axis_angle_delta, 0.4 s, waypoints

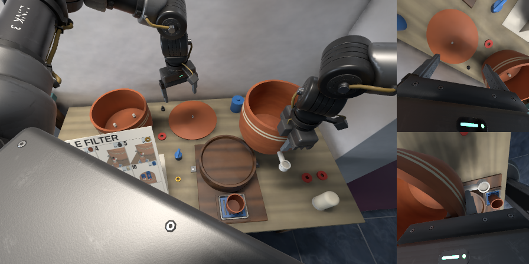R 476 -81 212, 0 0 -100, -87 -49 0, 13. L 541 310 190, 0 0 -100, -77 64 0, 102. Base. Head 26 57. Camera 116 30 717, 48 23 -84, 43 -90 0

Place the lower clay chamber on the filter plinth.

right position: -10.6 6.8 -0.8; rotation: 0.53 -0.84 0.12 3.2; gripper: 0.0
left position: -0.2 0.0 0.1; rotation: -0.07 -1.00 0.00 0.1
base: 0.0 0.0 0.0
